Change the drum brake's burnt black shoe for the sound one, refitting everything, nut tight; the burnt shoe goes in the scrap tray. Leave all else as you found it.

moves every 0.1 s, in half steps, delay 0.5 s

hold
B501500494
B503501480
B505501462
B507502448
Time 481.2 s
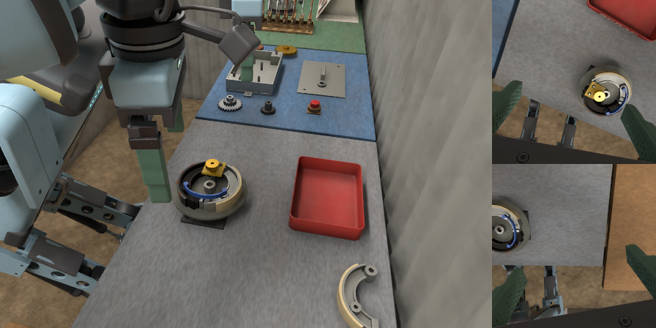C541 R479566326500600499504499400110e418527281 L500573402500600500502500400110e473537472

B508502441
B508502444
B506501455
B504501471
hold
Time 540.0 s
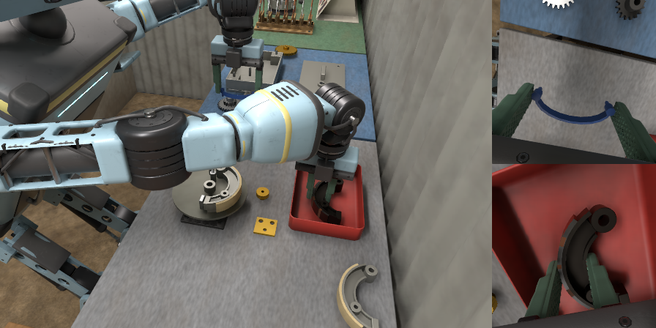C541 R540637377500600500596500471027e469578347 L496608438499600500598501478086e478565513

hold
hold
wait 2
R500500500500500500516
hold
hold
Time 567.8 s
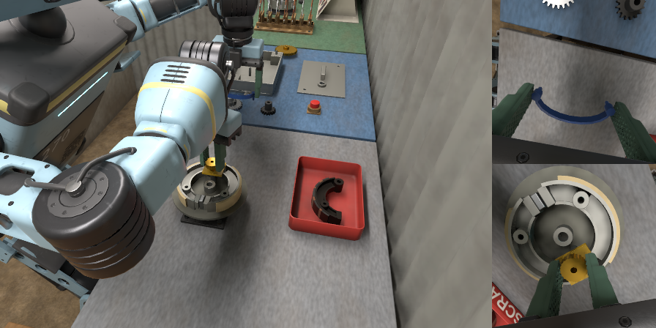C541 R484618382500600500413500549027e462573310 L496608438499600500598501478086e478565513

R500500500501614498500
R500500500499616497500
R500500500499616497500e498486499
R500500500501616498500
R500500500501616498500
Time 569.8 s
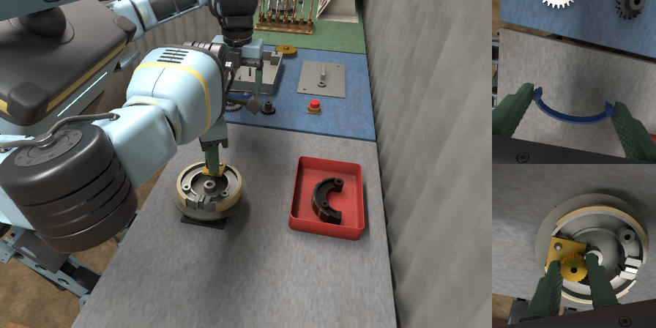C541 R484619382500600500504500400027e459558310 L496608438499600500598501478086e478565513

R502502501500482500506e500500500
R500500500500410500500
R500500500500382500500
R501500498499380502500e505520496
R501500498499380502500
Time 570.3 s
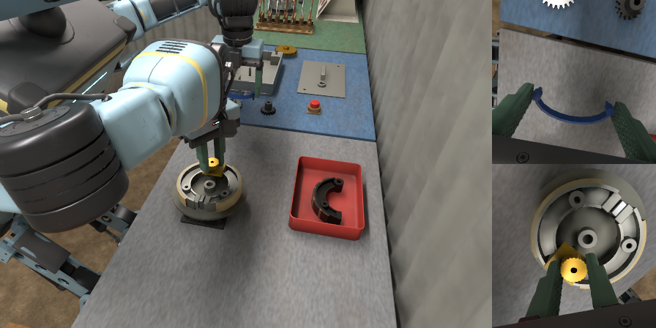C541 R484619382500600500418500443027e458554311 L496608438499600500598501478086e478565513

R500498500500380500500
R498500499499380502500e504516498
R500500500499380502500
R500500500499380502500
R500502500500380500500e503514499
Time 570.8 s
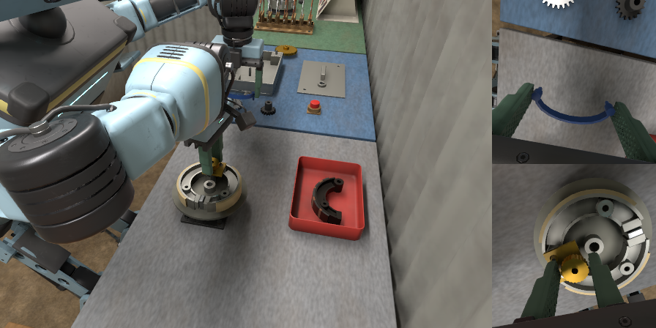C541 R484619382500600500471500404033e459558310 L496608438499600500598501478086e478565513

R500500500500380500500
R500500500499380502500
R500500500499380502500e503512502
R500500500499382502500
R500500500500382500500
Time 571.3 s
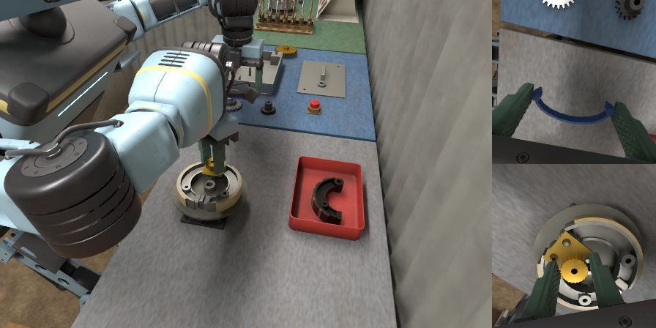C541 R484619382500600500574500432033e460563309 L496608438499600500598501478086e478565513

R500502500500384500500e502510501
R500500500500386500500
R499500502499386502500
R500502500499386502500
R500498500500386500500e502508501
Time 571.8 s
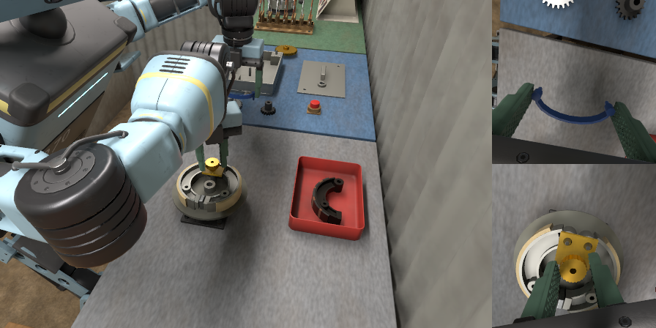C541 R484619382500600500593500537033e461567309 L496608438499600500598501478086e478565513

R500500500500384500500
R500500500500386500500
R500500500499386502500e502506504
R500500500499390502500
R500500500500428500500
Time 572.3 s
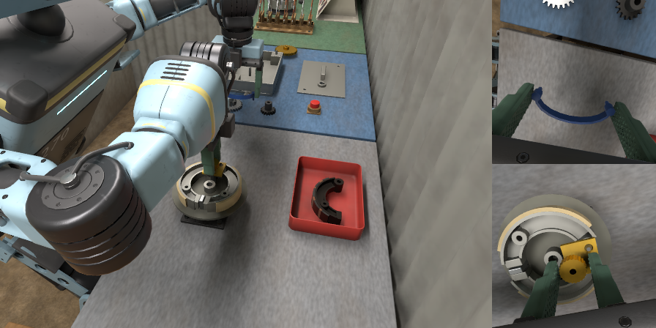C541 R484619382500600500512500599033e462571310 L496608438499600500598501478086e478564513

R500500500500472500500
hold
hold
R500500500501548498489
R500500500501596498500e499488502
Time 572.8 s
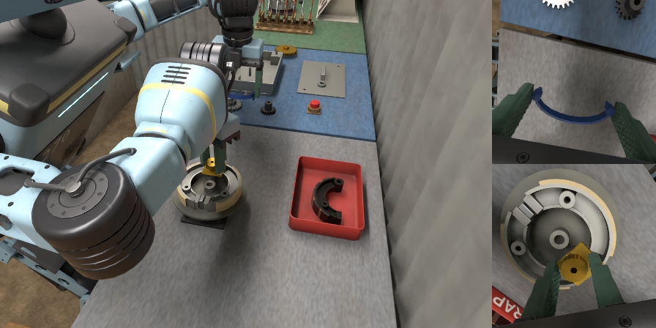C541 R484619382500600500420500559033e462573310 L496608438499600500598501478086e478565513

R500500500500614500500
R500500500500614500500
R500500500501614498500e497484498
R499500502501614498500
R499500502501614498500
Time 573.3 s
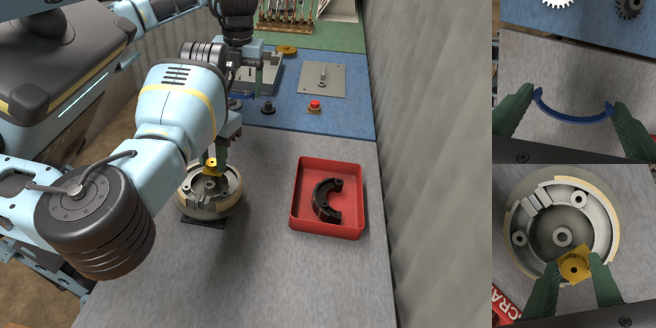C541 R484619382500600500420500560030e462573310 L496608438499600500598501478086e478565513

R499500502501616498500e498488499
R499500502501614498500
R499500502501614498500
R501500503501616498500e500486500
R501500503501618498500
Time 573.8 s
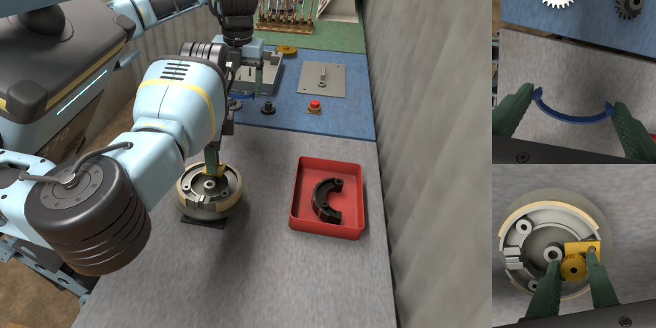C541 R484619382500600500514500599027e461570309 L496608438499600500598501478086e478564513

R501500503502618497500e496484500 Le500500500
R501500503502620497500
R501500503502620497500e496482500
R501500503501620498500
R501500503501622498500
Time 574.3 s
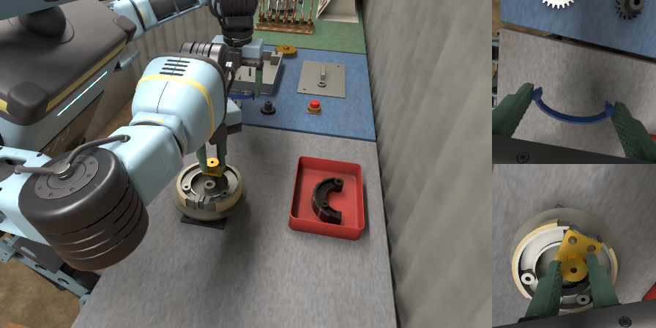C541 R484619382500600499594500534027e461567310 L496608438499600500598501478086e478564513

R503500502501622498500e497480505
R503500502499620497500
R503500502500620496500
R502500501500620496500e494480501
R502500501501620498500
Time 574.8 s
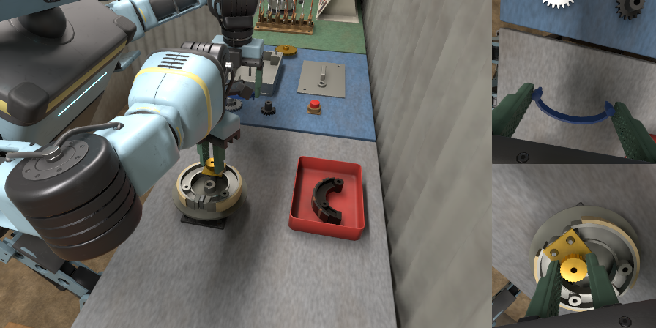C541 R484619382500600500572500431027e460563309 L496608438499600500598501478086e478564513

R502500501501620498500e493476503
R503500499501620498500
R503500499501566498510
R503500499501472498505e501500503
R500500500500404500500
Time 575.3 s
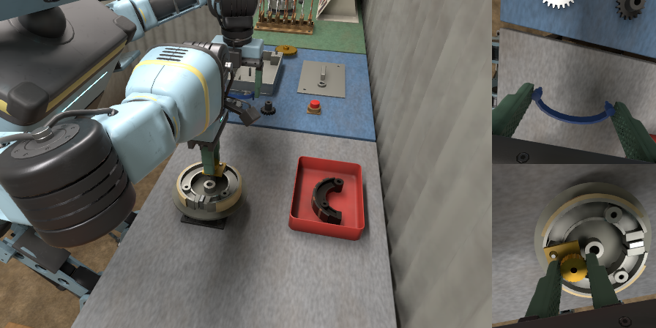C541 R484619382500600500469500405027e459558310 L495608438499600500598501478086e478564513

R500500500500382500500
R500500500499380502500e505520496
R500500500499380502500
R499500502499380502500
R500500500499380502500e504516498
